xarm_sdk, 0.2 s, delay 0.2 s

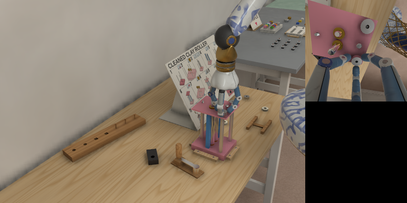R 270 312 200, 0 0 -100, -97 -24 0, 29, tips 0 -22 147, 19 11 146, -20 11 147. Base. Camera -532 914 785, 80 -35 -48, -42 -91 -5
arm.set_servo_cartesian([269.6, 311.6, 199.9, 179.9, 0.1, -76.3])
arm.set_gripper_position(172)
arm.move_thumb(0.0, -22.4, 146.8)
arm.move_index(19.3, 11.2, 146.5)
arm.move_middle(-19.6, 11.1, 146.6)
base.move(0.0, 0.0, 0.0)

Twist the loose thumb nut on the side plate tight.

arm.set_servo_cartesian([269.0, 311.0, 197.6, 180.0, 0.5, -58.3])
arm.set_gripper_position(44)
arm.move_thumb(0.0, -17.5, 146.6)
arm.move_index(15.3, 8.6, 146.4)
arm.move_middle(-17.7, 10.6, 146.5)
